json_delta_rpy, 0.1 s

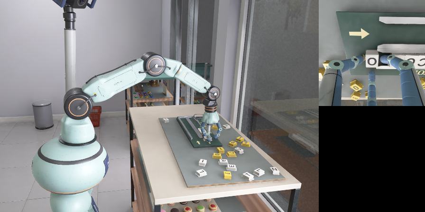R 652 82 38, 5 0 -100, 52 85 2, 45, tips 0 -31 146, 27 16 146, -25 15 146. Base. Camera 117 -1214 658, 18 93 -31, 98 -19 1

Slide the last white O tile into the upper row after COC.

{"arm": {"position": {"x": 0.0, "y": 0.0, "z": 2.0}, "grip": 0.33}}
